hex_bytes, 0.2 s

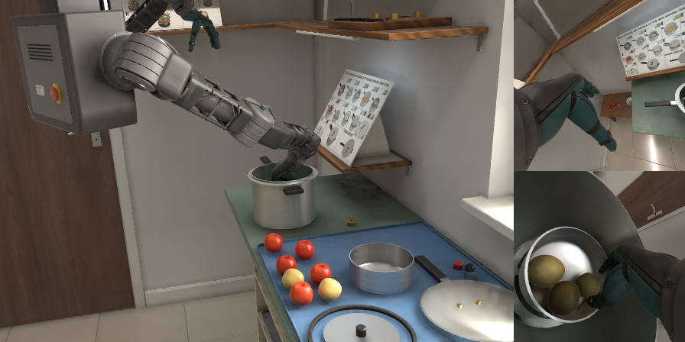R 72 607 1645, 20 95 24, -91 9 41, 36, tips 15 12 124, 15 81 125, 6 44 74, -10 40 65. L -194 125 1858, 0 100 0, -74 0 -67, 96, tips 15 12 123, 21 -106 124, 4 -106 125, -13 -107 122. Base. Camera 687, -2 31 95, 100 6 0

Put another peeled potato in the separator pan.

7C17D7600800800800A08800800800800800800800800800800800800800800800800800800000800800800800800800800800800800800800800800800
